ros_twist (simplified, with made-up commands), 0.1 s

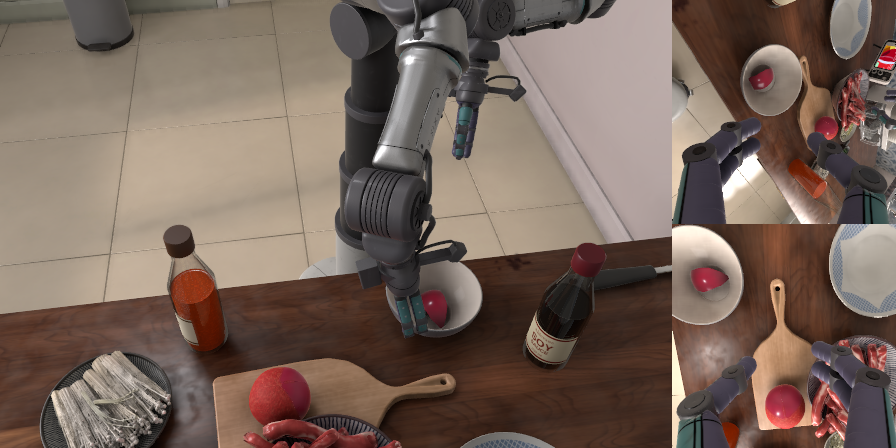R 394 -345 206, 13 13 -98, 86 -51 5, 36, tips 0 -24 96, 8 23 97, -8 23 97. L 278 -123 238, 34 -47 -81, 41 -71 58, 30, tips 0 21 96, 8 -20 97, -8 -20 97. Camera 637 -669 783, -50 45 -74, 67 74 -1

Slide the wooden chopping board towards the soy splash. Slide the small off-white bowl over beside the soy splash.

right_twist: {linear: {x: 0.000, y: 0.000, z: 0.000}, angular: {x: 0.00, y: 0.00, z: 0.00}}
right_gripper: {position: 0.036}
right_thumb: {thumb_x: 0.000, thumb_y: 0.000, thumb_z: 0.000}
right_index: {index_x: 0.000, index_y: 0.000, index_z: 0.000}
right_middle: {middle_x: 0.000, middle_y: 0.000, middle_z: 0.000}
left_twist: {linear: {x: 0.008, y: -0.027, z: -0.014}, angular: {x: -0.02, y: 0.08, z: 0.19}}
left_gripper: {position: 0.031}
left_thumb: {thumb_x: 0.000, thumb_y: 0.000, thumb_z: 0.000}
left_index: {index_x: 0.000, index_y: 0.000, index_z: 0.000}
left_middle: {middle_x: 0.000, middle_y: 0.000, middle_z: 0.000}
